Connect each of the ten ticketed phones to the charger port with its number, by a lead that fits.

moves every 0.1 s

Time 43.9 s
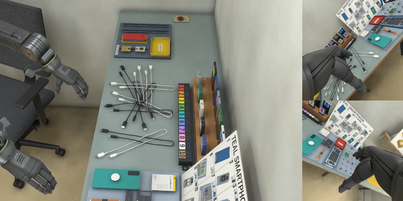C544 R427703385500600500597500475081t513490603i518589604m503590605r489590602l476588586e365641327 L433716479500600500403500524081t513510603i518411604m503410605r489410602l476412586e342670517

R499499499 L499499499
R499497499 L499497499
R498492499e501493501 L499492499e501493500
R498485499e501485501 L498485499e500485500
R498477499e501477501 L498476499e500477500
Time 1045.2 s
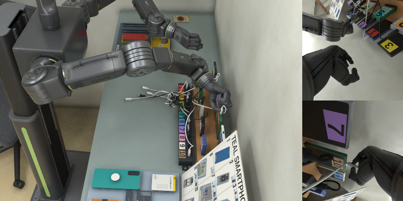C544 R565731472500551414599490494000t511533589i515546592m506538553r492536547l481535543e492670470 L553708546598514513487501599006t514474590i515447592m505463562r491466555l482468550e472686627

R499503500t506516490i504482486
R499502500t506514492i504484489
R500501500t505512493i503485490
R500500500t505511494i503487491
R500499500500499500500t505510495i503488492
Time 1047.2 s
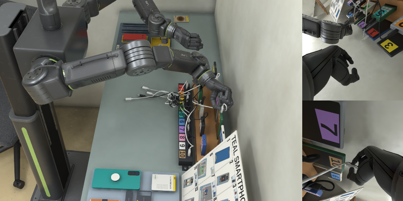C544 R566729473500550414599491494000t514531590i516545592m506538554r492536548l482535544e492668470 L554708546598514513487501599006t514474590i515447592m505463562r491466555l482468550e472686627

R499503499
R499503498
R499503498
R498503499
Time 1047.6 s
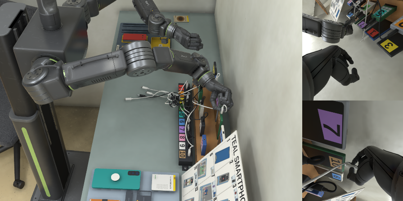C544 R566730472500550413599491494000t514531590i516545592m506537554r492536549l482534544e492669470 L554708546598514513487501599006t514474590i515447592m505463562r491466555l482468550e472686627

hold
hold
R499500499
R499500499
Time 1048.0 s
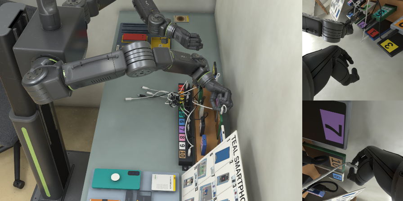C544 R566730472500550414599491494000t513531590i516546592m506537554r492536549l482534544e492670470 L553708546598514513487501599006t514474590i515447592m505463562r491466555l482468550e472686627

hold
hold
Rt502509496i501491495m500500501r500499500l500500501
Rt504516491i503485489
R498501499500501499500t505522485i504479482e500502505
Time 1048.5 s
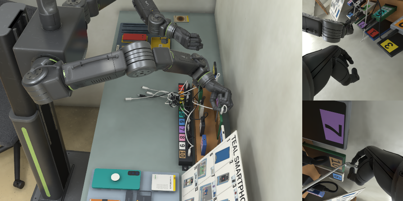C544 R566730472500550414599491494000t513531590i517545592m506537555r492535549l482534544e492670470 L553708546598514513487501599006t514474590i515447592m505463562r491466555l482468550e472686627

R498502500500502499500t506525481i505477478m500501499r499501499l500501499e500504508
R497503500500500499500t506523484i505478481m500501498
R497504500500498499500t507525481i506476478r500501498
R497505499500499499500t507527478i507475475l500500499
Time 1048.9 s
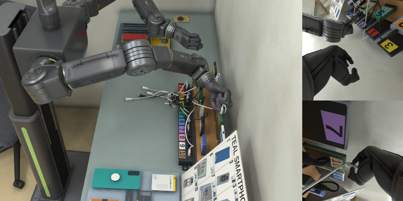C544 R566731473500550413599490494000t512532590i516546592m506538554r491536548l481535544e492669472 L553708546598514513487501599006t514474590i515447592m505463562r491466555l482468550e472686627

R498507499500502500500m500500499
R498507499501502500500
R498507500501500500500t508525479i507473474
R497508500500498500500
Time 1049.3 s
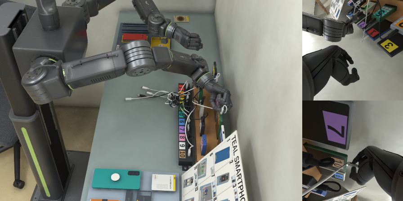C544 R565731473499551414599489493000t510535589i515548593m506538553r492536547l481535543e492670472 L553708546598514513487501599006t514474590i515447592m505463562r491466555l482468550e472686627

R497508499500498500500
R497508499500499500500
hold
hold
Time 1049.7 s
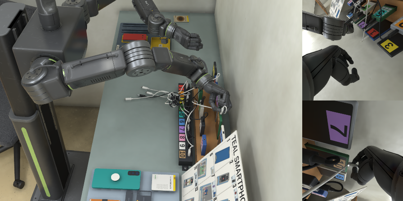C544 R565732472501550414599488494000t507536588i515548592m506538553r492536547l481535543e492670471 L553708546598514513487501599006t514474590i515447592m505463562r491466555l482468550e472686627

R498505500
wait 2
R499503500t511520485i506474479
R500502500500500502500t510516489i505477484
R501500499t509513492i504481487
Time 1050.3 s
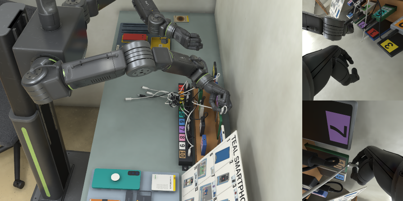C544 R565732472501551414599488494000t508536588i515547592m506538553r492536547l481535543e492670472 L553708546598514513487501599006t514474590i515447592m505463562r491466555l482468550e472686627

R502499499500499503500t509512493i504482489
Rt508508495i503488492m500500502r500499501l501500501
Rt507499499i501499497m500500505r500499503l501498504
Rt505493501i499506499m500498507r500497506
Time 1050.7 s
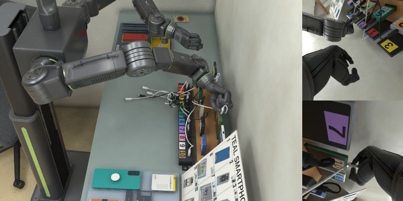C544 R566732472500551414599491495000t511532590i516547591m506537556r492535549l482534545e492670471 L553708546598514513487501599006t514474590i515447592m505463562r491466555l482468550e472686627

Rt505493501i499508500m499499507r500499507l500499506
Rt503493501i499508500
Rt501496500m500500502l500500503
Rt500499500m500500502r500500501
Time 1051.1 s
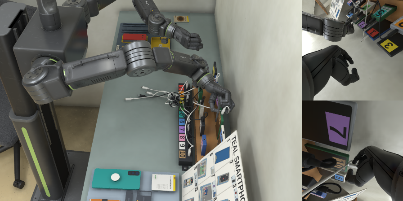C544 R566732473500550414599491495008t515525590i515555591m505536561r492534555l482533550e492670471 L554708546598514513487501599006t514474590i515447592m505463562r491466555l482468550e472686627

Ri499502500m500500501
R498497499500499501500e501502496
R498495501499497502500t500499500e501501493
R497491504499494503500i500499500e501497490
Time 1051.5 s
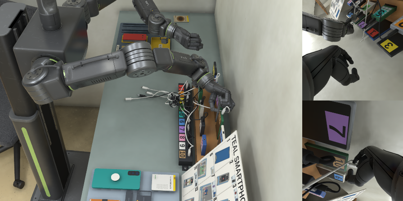C544 R566731473501550413600492497009t515525590i514556591m505536562r492534555l482533550e492670470 L554708546598514513487501599006t514474590i515447592m505463562r491466555l482468550e472686627

R497489506498491504500t500498500i500499500e500494488
R496487507498488505500e499490484
R496486508498486505500e499490482
R496489506498487504500e499492483
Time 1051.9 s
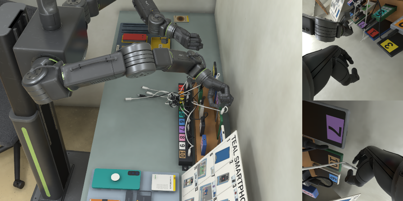C544 R566728475508548413600497508010t515523590i514556591m505536562r492534555l482533550e492667465 L554708546598514513487501599006t514474590i515447592m505463562r491466555l482468550e472686627

R496492504498489502500e500496485
R496495502498490501500e500497487
R496496502498490500500e500498487
R495497502498487500500
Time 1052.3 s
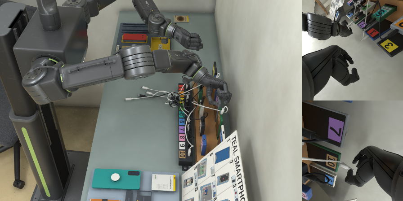C544 R565725477520546414598499522010t515523590i514556591m505536562r492534555l482533550e492665460 L554708546598514513487501599006t514474590i515447592m505463562r491466555l482468550e472686627

R494497502497484499500e498494481
R493497502496480499500
R492497502496478498500
R491498501496476498500e495495470
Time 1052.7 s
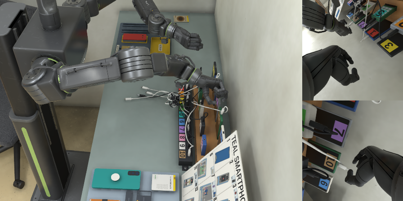C544 R564725478539542418590500543010t515523590i514556591m505536562r492534555l482533550e491662454 L554708546598514513487501599006t514474590i515447592m505463562r491466555l482468550e472686627

R491498500496476497500e495503462
R491498499496476497500e494508457
R491499498496475497500e493508459
R491499497496475497500e491510458
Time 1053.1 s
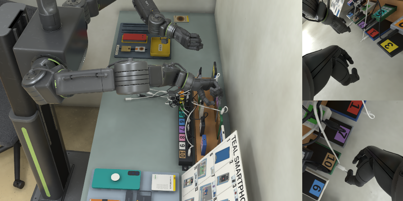C544 R562724478562537431575500566011t515523590i514556591m505536562r492534555l482533550e489662441 L554708546598514513487501599006t514474590i515447592m505463562r491466555l482468550e472686627

R491500497496475497500e489515454
R491500496497475496500e486522450
R492500495497477496500e485525453
R494500495498483497500e487521464
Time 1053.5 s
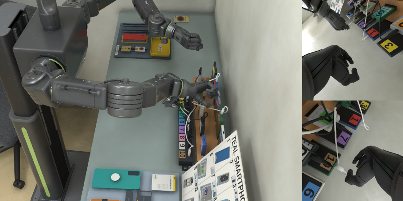C544 R560724478578532447556500583011t515523590i514556591m505536562r492534555l482533550e485668426 L553708546598514513487501599006t514474590i515447592m505463562r491466555l482468550e472686627

hold
hold
hold
hold
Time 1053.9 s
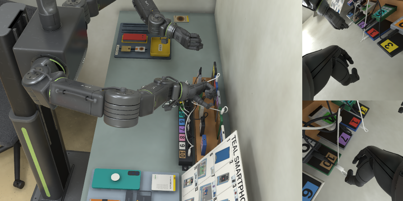C544 R560724478583531453549500587011t515523590i514556591m505536562r492534555l482533550e483671420 L554708546598514513487501599006t514474590i515447592m505463562r491466555l482468550e472686627

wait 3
R499500499
Re502499502 L499500500e501498499
Re503497502 Le502495499
R499500500e504495503 Le503492498
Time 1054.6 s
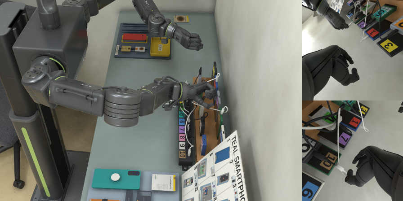C544 R560724478583531453550500587011t515523590i514556591m505536562r492534555l482533550e483670421 L554708546598514513487501599006t514474590i515447592m505463562r491466555l482468550e472685627

Re505495503 Le503491498
Re505494503 Le503489497
Re505493504 Le503487496
Re505492504 Le504486496
